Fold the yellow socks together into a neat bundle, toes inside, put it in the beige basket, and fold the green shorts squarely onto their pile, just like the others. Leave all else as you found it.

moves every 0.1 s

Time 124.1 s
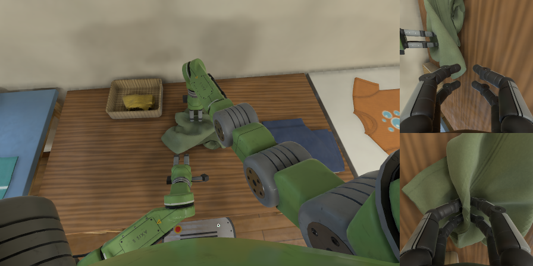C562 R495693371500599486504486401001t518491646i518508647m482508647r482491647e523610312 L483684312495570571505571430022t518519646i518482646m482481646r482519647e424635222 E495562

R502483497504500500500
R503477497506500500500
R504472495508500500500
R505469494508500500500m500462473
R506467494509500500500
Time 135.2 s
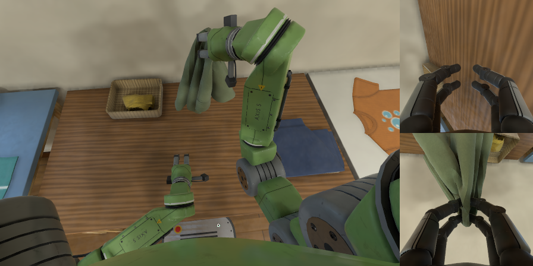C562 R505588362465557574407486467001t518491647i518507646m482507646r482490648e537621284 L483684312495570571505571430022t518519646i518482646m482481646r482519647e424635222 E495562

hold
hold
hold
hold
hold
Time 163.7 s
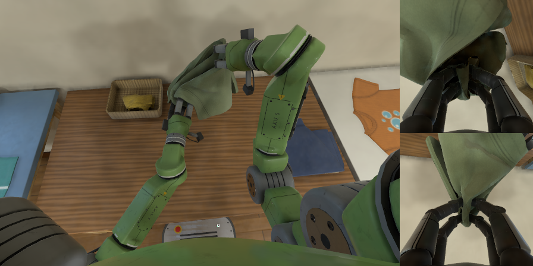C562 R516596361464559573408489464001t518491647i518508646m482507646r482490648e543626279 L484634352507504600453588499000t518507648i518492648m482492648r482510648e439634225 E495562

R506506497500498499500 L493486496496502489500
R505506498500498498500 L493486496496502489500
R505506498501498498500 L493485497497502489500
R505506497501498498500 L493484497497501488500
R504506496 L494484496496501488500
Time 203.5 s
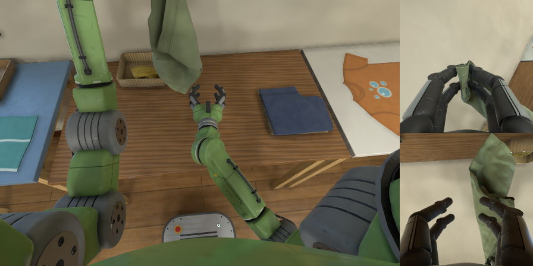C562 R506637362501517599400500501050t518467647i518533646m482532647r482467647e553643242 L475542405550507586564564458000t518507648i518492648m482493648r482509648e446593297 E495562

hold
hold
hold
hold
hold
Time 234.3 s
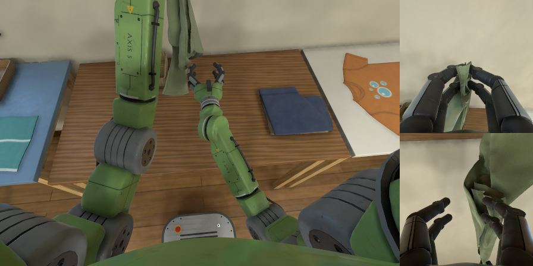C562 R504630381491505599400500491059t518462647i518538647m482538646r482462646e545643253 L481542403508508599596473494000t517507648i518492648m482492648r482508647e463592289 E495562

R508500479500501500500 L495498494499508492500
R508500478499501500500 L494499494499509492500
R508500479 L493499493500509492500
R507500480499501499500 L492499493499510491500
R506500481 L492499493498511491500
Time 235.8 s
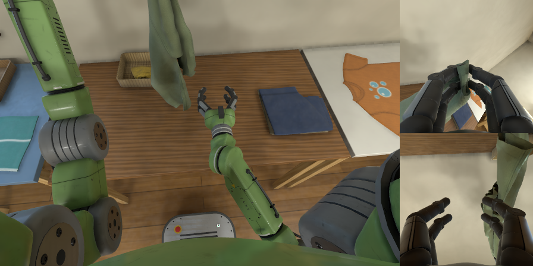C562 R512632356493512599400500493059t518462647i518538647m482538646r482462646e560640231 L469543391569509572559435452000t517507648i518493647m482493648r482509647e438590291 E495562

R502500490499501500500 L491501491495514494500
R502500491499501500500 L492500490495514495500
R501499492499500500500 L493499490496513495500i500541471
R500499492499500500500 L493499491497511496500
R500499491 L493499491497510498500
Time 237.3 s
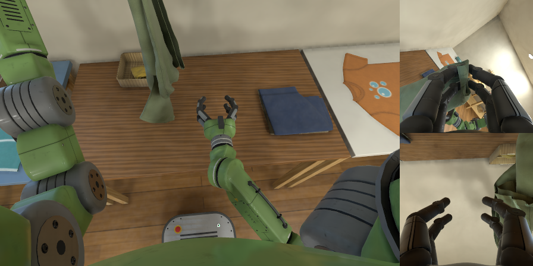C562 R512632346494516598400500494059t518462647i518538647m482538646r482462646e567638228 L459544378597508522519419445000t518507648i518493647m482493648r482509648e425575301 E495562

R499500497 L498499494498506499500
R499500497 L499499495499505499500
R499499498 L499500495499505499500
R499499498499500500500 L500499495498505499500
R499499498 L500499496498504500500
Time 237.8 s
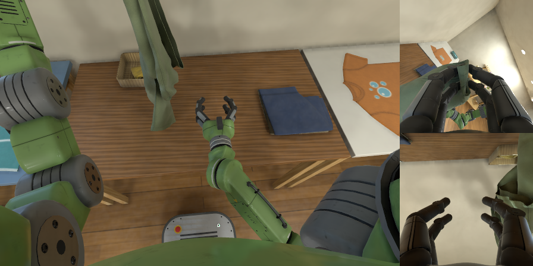C562 R511632345494517598400500494059t518462647i518538647m482538646r482462646e567638229 L459544376599507512512417446000t518507648i518493647m482493648r482509648e423572303 E495562

R499499498 L500499496499503500500e498498504
L500499496499503499500e498501505
R499499499 Le498502506
L501498498500501500500
L501499498
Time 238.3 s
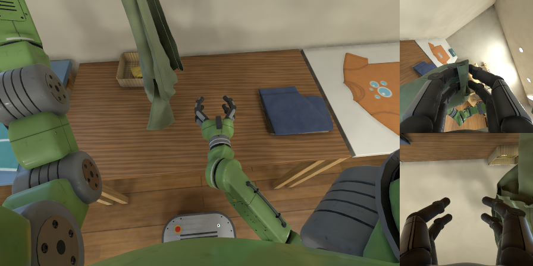C562 R511631345494517598400500494059t518462647i518538647m482538646r482462646e567638229 L458544375599507509511416446000t518507648i518493647m482493648r482509648e423571304 E495562

R501500498
hold
hold
hold
hold
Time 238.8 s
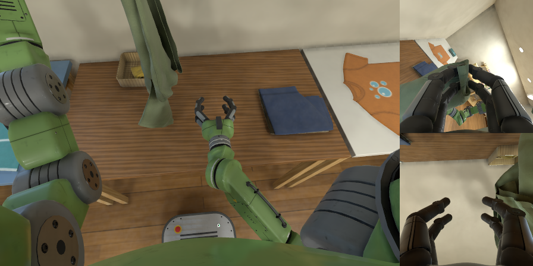C562 R511631345494517598400500494059t518462647i518538647m482538646r482462646e567638229 L458544375599507509511416446000t518507648i518493647m482493648r482509648e423571305 E495562

hold
hold
hold
hold
hold
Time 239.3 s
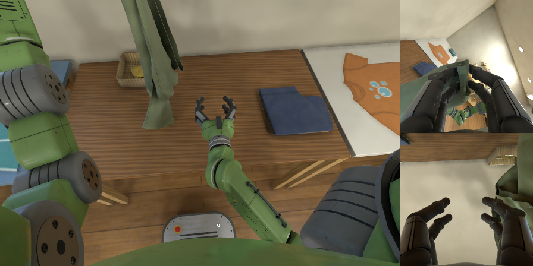C562 R511631345494517598400500494059t518462647i518538647m482538646r482462646e567638229 L458544375599507509511416446000t518507648i518493647m482493648r482509648e423571304 E495562

hold
hold
hold
hold
hold
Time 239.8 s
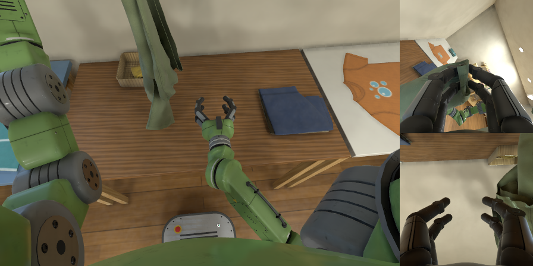C562 R511631345494517598400500494059t518462647i518538647m482538646r482462646e567638229 L458544375599507509511416446000t518507648i518493647m482493648r482509648e423571304 E495562

hold
hold
hold
hold
hold
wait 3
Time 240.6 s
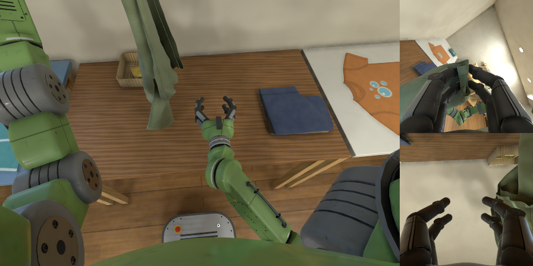C562 R511631345494517598400500494059t518462647i518538647m482538646r482462646e567638229 L458544375599507509511416446000t518507648i518493647m482493648r482509648e423571304 E495562

hold
hold
hold
hold
hold
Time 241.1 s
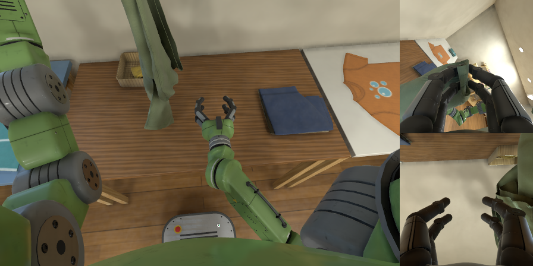C562 R511631345494517598400500494059t518462647i518538647m482538646r482462646e567638229 L458544375599507509511416446000t518507648i518493647m482493648r482509648e423571304 E495562

hold
hold
hold
hold
hold
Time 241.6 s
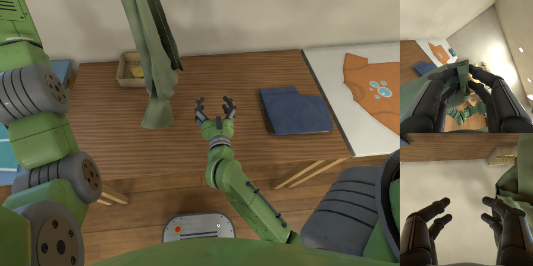C562 R511631345494517598400500494059t518462647i518538647m482538646r482462646e567638229 L458544375599507509511416446000t518507648i518493647m482493648r482509648e423571304 E495562

hold
hold
hold
hold
hold
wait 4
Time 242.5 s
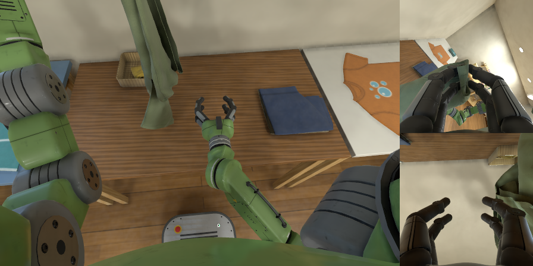C562 R511631345494517598400500494059t518462647i518538647m482538646r482462646e567638229 L458544375599507509511416446000t518507648i518493647m482493648r482509648e423571304 E495562

hold
hold
hold
hold
hold
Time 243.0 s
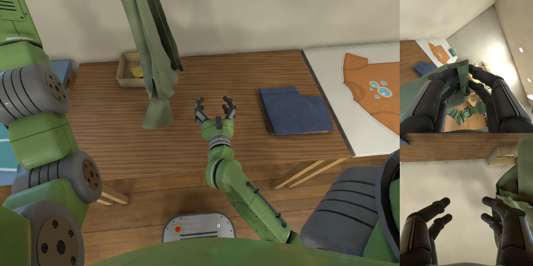C562 R511631345494517598400500494059t518462647i518538647m482538646r482462646e567638229 L458544375599507509511416446000t518507648i518493647m482493648r482509648e423571304 E495562

hold
hold
hold
hold
hold
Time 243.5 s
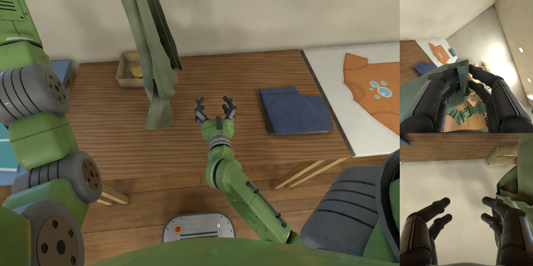C562 R511631345494517598400500494059t518462647i518538647m482538646r482462646e567638229 L458544375599507509511416446000t518507648i518493647m482493648r482509648e423571304 E495562

hold
hold
hold
hold
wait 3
R500498500501500498500
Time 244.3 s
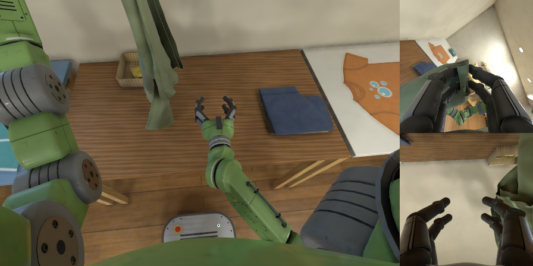C562 R511631345494517598400500494059t518462647i518538647m482538646r482462646e567638229 L458544375599507509511416446000t518507648i518493647m482493648r482509648e423571304 E495562

R500494501503499495500
R499490503505498492500
R499487505506497488500
R499483506508496484500
R498479507511496479500
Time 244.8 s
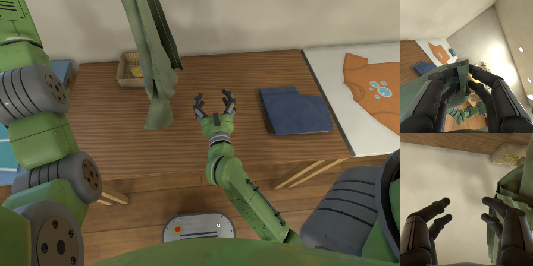C562 R510627347492511599402515491059t518462647i518538647m482538646r482462646e565638229 L458544375599507509511416446000t518507648i518493647m482493648r482509648e423571304 E495562

R497475508513497475500
R497472509515497472500
R496470508517497468500
R495467507519499464500
R494465506521501461500e489504506
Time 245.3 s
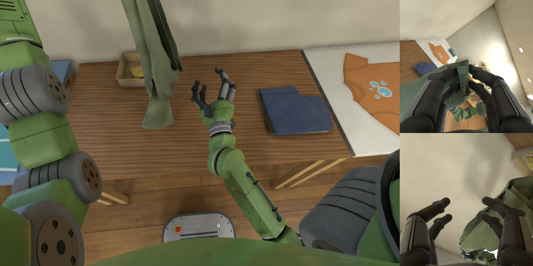C562 R507610352486487598428570499059t518462647i518538647m482538646r482462646e561639231 L458544375599507509511416446000t518507648i518493647m482493648r482509648e423571304 E495562

R494464505523502458500e489504506
R493465504524504454500e488504507 Le500498501
R492466502526507452500e488502508
R491468500528509450500e488502509
R489470499530511448500e488502510
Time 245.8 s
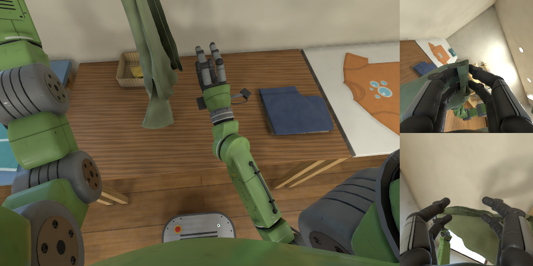C562 R502591354472462588506591542059t518462647i518538647m482538646r482462646e555640235 L458544375599507509511416446000t518507648i518493647m482493648r482509648e423571304 E495562

R489473498532514447500
R488477497533516446500e489504513
R488483497534516447500e491501513 Le499503503
R489487496536517447500e491500514
R490493497538518447500e492501515
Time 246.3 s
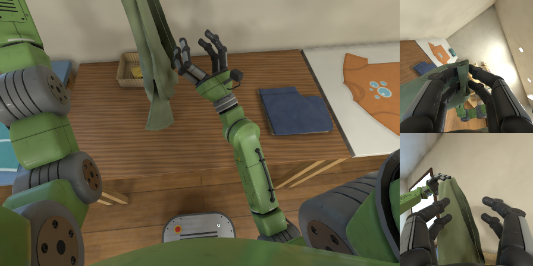C562 R495581353449451571579507561059t518462647i518538647m482538646r482462646e550641241 L458544375599507509511416446000t518507648i518493647m482493648r482509648e423572305 E495562

R491499498539518447500e493500515
R493505499539517448500e494500516
R495509500539516450500e495500516
R497514502539514451500e496500516
R501517504538512453500e498499516
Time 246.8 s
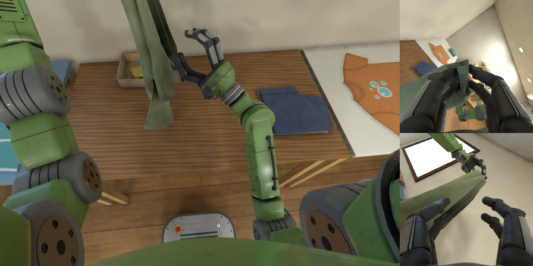C562 R490585353427464558546411503059t518462647i518538647m482538646r482462646e548641249 L458544375599507509511416446000t518507648i518493647m482493648r482509648e423572305 E495562

R504520505536511454500e499498515
R507521505535509456500e500498514
R510522505533506458500e500498514
R513523506531504460500
R515522506528503463500
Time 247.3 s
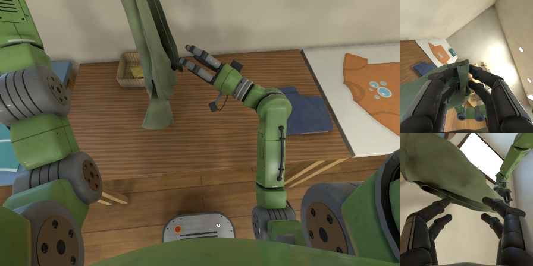C562 R494598357417491555470423443059t518462647i518538647m482538646r482462646e548641255 L458544375599507509511416446000t518507648i518493647m482493648r482509648e423572304 E495562

R516521505526501466500
R516520505523500469500
R516518504519499472500
R516515503516498476500
R515513503513498480500
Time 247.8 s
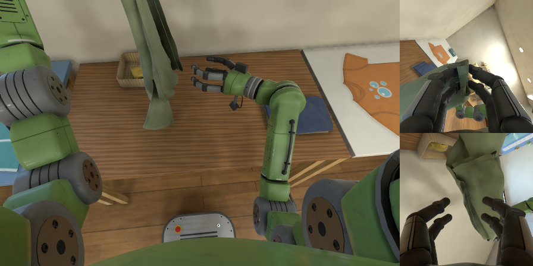C562 R502609360418515555443477421059t518462647i518538647m482538646r482462646e549641260 L458544375599507509511416446000t518507648i518493647m482493648r482509648e423572304 E495562

R512511502510498484500
R510508501508499487500e501496503
R507505500505499491500
R504502499503499495500
hold
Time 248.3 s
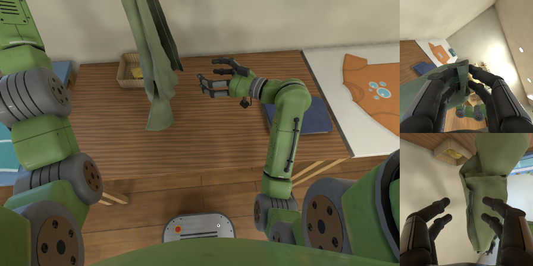C562 R507614361421524556443500418059t518462647i518538647m482538646r482462646e549641261 L458545375599507509511416446000t518507648i518493647m482493648r482509648e423573304 E495562

hold
hold
hold
hold
R501499499
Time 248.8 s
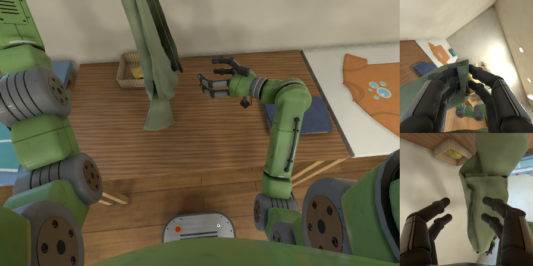C562 R507614361421524556443500418059t518462647i518538647m482538646r482462646e549641261 L458545375599507509511416446000t518507648i518493647m482493648r482509648e423573304 E495562

hold
hold
hold
hold
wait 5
R497499499500501500500t500505500i500495500m500495500r500505500
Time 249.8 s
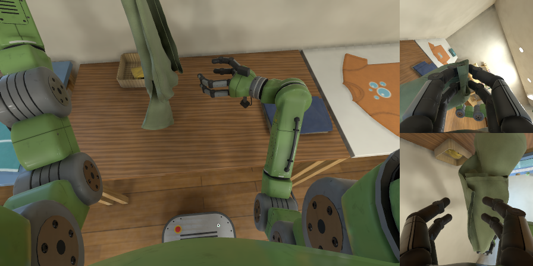C562 R507614361421524556443500418059t518462647i518538647m482538646r482462646e549641261 L458545375599507509511416446000t518507648i518493647m482493648r482509648e423573304 E495562

R491499499500502500500
R484499500500503500500t500505500i500495500m500495500r500505500
R480500501500504500500t500505500i500495500m500495500r500505500
R479500502500505500500t500505500i500495500m500495500r500505500
R479499503501505501500t500501500i500499500m500499500r500501500
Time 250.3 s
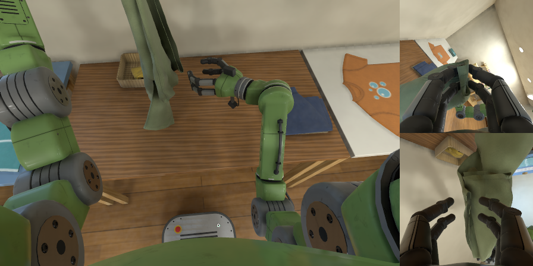C562 R498614363425525561437500422044t518470647i518530647m482530646r482470647e548641260 L458545375599507509511416446000t518507648i518493647m482493648r482509648e423573304 E495562

R480499504501505501500t500507498i500490498m500490498r500510498
R481500505500505500500t500501500i500498500m500498500r500502500
R482500507t500505499i500493499m500494499r500506499
R483501508500502500500t500498501i500502501m500502501r500498501
R484503510m500502501
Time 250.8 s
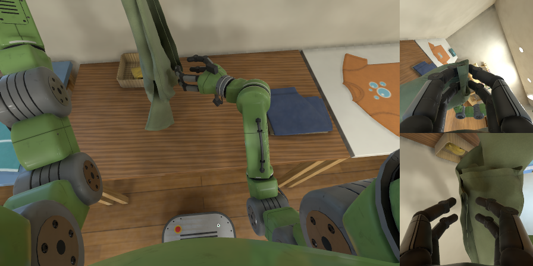C562 R487615367429525566432500426036t518473646i518525646m482526646r482474646e545641261 L458545375599507509511416446000t518507648i518493647m482493648r482509648e423573304 E495562

R485504511
R486504513
R487505513r500499500
R490505511
R494503508
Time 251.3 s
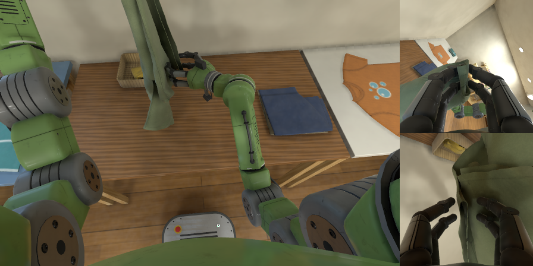C562 R480618374429525566432500426039t518472647i518527647m482528647r482472647e543640267 L458545375599507509511416446000t518507648i518493647m482493648r482509648e423573304 E495562

R498501503
R500499500
hold
hold
hold
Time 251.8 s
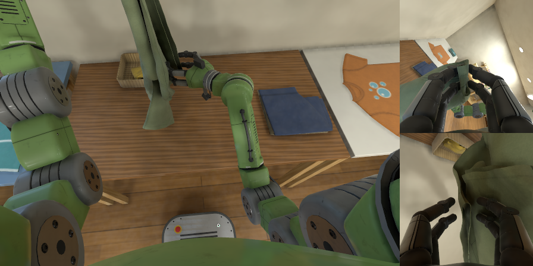C562 R480618375429524566432500427039t518472647i518527647m482528647r482472647e542640268 L458545375599507509511416446000t518507648i518493647m482493648r482509648e423573304 E495562

hold
hold
hold
hold
hold
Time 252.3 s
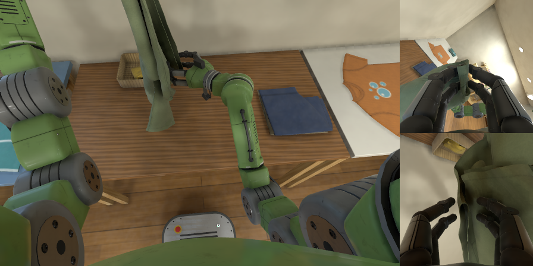C562 R480618375429524566432500427039t518472647i518527647m482528647r482472647e543640268 L458545375599507509511416446000t518507648i518493647m482493648r482509648e423573304 E495562

hold
hold
hold
hold
hold
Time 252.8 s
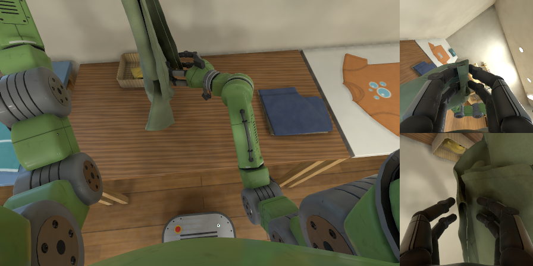C562 R480618375429524566432500427039t518472647i518527647m482528647r482472647e543640268 L458545375599507509511416446000t518507648i518493647m482493648r482509648e423573304 E495562

hold
hold
hold
hold
hold
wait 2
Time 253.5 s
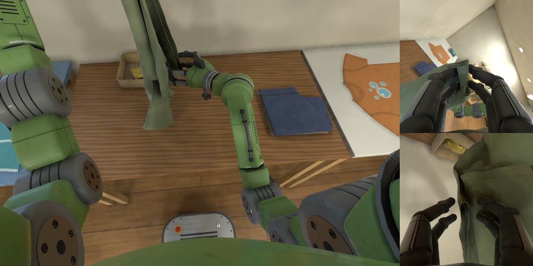C562 R480618375429524566432500427039t518472647i518527647m482528647r482472647e543640268 L458545375599507509511416446000t518507648i518493647m482493648r482509648e423573304 E495562

hold
R499498502t500503500i500497500m500497500r500503500
R497497505t500505500i500494500m500495500r500505500
R496497506t500505500m500495500
R496497505t500505500i500494500m500495500r500505500
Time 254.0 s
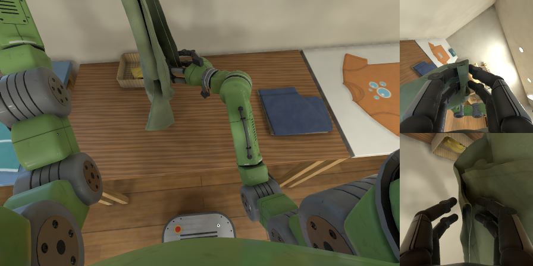C562 R479617377429524566432500427032t518475647i518524647m482525647r482475647e542639271 L458545375599507509511416446000t518507648i518493647m482493648r482509648e423573304 E495562

R498498503t500505500i500494500m500495500r500505500
Rt500505500i500494500m500495500r500505500
Rt500505500i500494500m500495500r500505500
Rt500505500i500494500m500495500r500505500
Rt500505500i500494500m500495500r500505500
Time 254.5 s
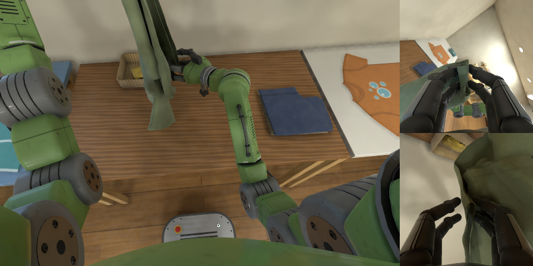C562 R478617378429524566432500427017t518483647i518516647m482518647r482482647e541639271 L458545375599507509511416446000t518507648i518493647m482493648r482509648e423573304 E495562

Rt500505500i500494500m500494500r500505500
Rt500505500i500494500m500494500r500505500
Rt500505500i500494500m500494500r500505500
Rt500505500i500494500m500494500r500505500
Rt500506500i500494500m500494500r500505500
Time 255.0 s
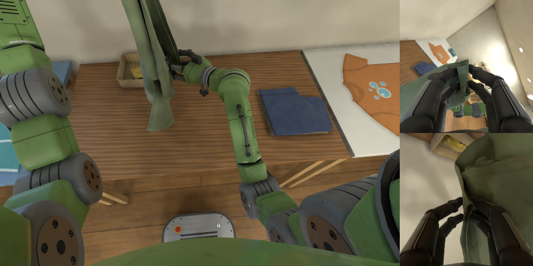C562 R478617378429524566432500427002t519490647i518508647m482510647r482489647e541639271 L458545375599507509511416446000t518507648i518493647m482493648r482509648e423573304 E495562

Rt500507499i500493499m500494500r500505500
Ri500495498m500493499r500506499
Rt500503498i500496498m500492499r500507499
Rr500508499
Rt500510496i500486494m500488494r500512495
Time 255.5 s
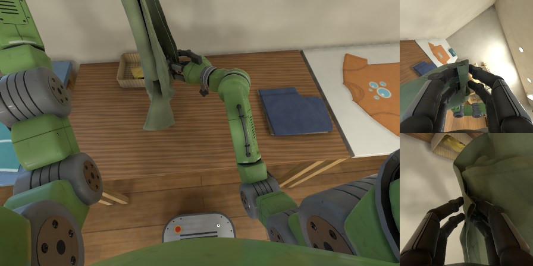C562 R478617378429524566432500427002t519490648i518508648m482507649r482490649e541639272 L458545375599507509511416446000t518507648i518493647m482493648r482509648e423573304 E495562

Rt500521490i500472485m500473484r500527485
Rt500530482i500460472m500461471r500539472
Rt500532480i500458469m500459468r500540470
Rm500459469
hold
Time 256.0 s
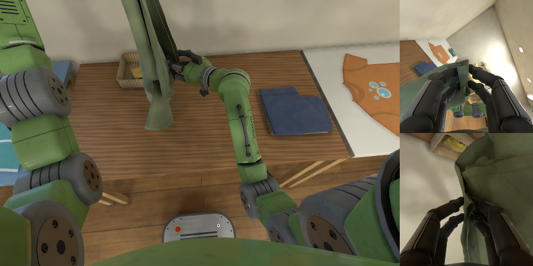C562 R478617378429524566432500427000t519491648i518507648m482506648r482492647e541639271 L458545375599507509511416446000t518507648i518493647m482493648r482509648e423573304 E495562

Rm500460470r500540472
hold
hold
hold
hold
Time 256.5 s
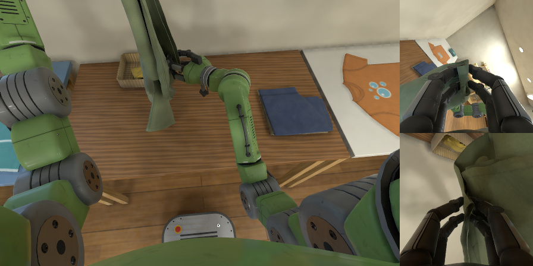C562 R478617378429524566432500427000t519491648i518507648m482506648r482492647e541639272 L458545375599507509511416446000t518507648i518493647m482493648r482509648e423573304 E495562

hold
hold
hold
hold
hold
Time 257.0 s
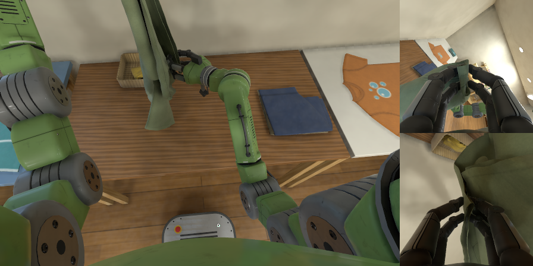C562 R478617378429524566432500427000t519491648i518507648m482506648r482492647e541639272 L458545375599507509511416446000t518507648i518493647m482493648r482509648e423573304 E495562

L501499498
R504498497501500499500 L500499497501500500500
R508496496501500497500 L499500496503500501500
R512494495502500494500 L498501494505500501500
R515492493502499492500 L496501493506500502500
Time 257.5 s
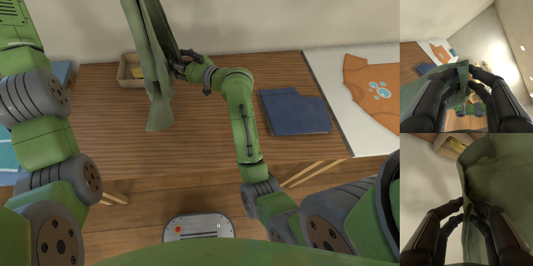C562 R480616377430527566432504427000t519491648i518507648m482506648r482492647e542639271 L457546374599508509512419443000t518507648i518493647m482493648r482509648e423574303 E495562

R518491492503499490500 L495503492507500503500
R521488491504500488500 L495504491509500503500
R521487490504500487500 L494505490510500503500
R521487490503499487500 L494506489510499503500
R521487490503499487500 L494507489509499503500
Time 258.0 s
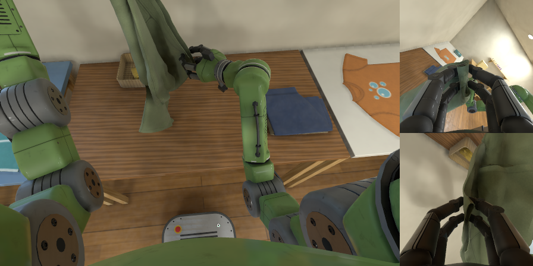C562 R491611373436537567436523427000t519491648i518507648m482506648r482492647e543637272 L454549370599512512517430431000t518507648i518493647m482493648r482509648e421578300 E495562

R520486491504499487500 L495507489509500503500
R519486491504500487500 L495507489510500503500
R518486490504500487500 L496509489510500503500
R517486490504499487500 L496509488510500504500
R516486490504499487500 L496509488510500504500
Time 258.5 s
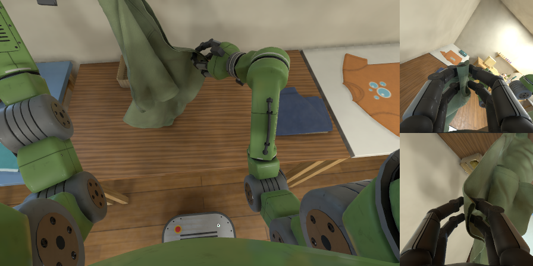C562 R501604368445546570445543428000t519491648i518507648m482506648r482492647e544634275 L451554365598515515521444420000t518507648i518493647m482493648r482509648e420584296 E495562

R516485490504500486500 L497509488510500503500
R515485490503500486500 L497510488510500503500
R514485490503499487500 L497510488510499503500
R513485489504499487500 L497512488510499503500
R513485489504500487500 L498512487510500504500
